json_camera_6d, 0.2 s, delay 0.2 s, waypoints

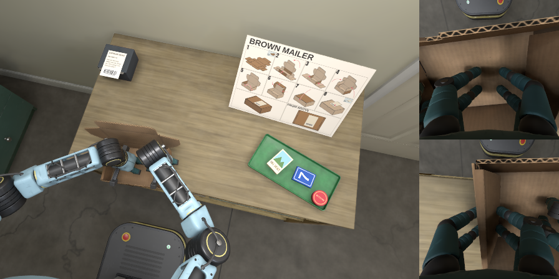R -167 104 997, 1 28 96, -99 -13 4, 21, tips 19 -19 130, 19 19 129, -19 19 130, -19 -18 129. L -297 98 1015, -1 27 96, -97 -25 6, 28, tips 18 24 130, 19 -21 130, -19 -21 129, -19 21 130. Base. Camera 1840, 0 -27 -96
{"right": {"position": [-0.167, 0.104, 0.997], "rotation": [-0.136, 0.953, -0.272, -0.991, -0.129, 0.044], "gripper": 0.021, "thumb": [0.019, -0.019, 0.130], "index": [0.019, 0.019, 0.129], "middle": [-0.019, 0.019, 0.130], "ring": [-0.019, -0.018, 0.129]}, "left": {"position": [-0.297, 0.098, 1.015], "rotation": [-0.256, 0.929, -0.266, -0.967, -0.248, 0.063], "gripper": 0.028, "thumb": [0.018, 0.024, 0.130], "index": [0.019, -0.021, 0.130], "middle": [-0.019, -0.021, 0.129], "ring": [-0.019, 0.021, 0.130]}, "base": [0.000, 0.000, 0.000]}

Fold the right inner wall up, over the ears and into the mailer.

{"right": {"position": [-0.163, 0.105, 1.000], "rotation": [-0.136, 0.952, -0.275, -0.991, -0.130, 0.038], "gripper": 0.004, "thumb": [0.019, -0.009, 0.127], "index": [0.019, 0.005, 0.125], "middle": [-0.019, 0.003, 0.124], "ring": [-0.019, -0.004, 0.124]}, "left": {"position": [-0.297, 0.102, 1.022], "rotation": [-0.253, 0.930, -0.267, -0.968, -0.243, 0.071], "gripper": 0.033, "thumb": [0.018, 0.025, 0.131], "index": [0.019, -0.023, 0.131], "middle": [-0.019, -0.023, 0.131], "ring": [-0.019, 0.024, 0.131]}, "base": [0.000, 0.000, 0.000]}
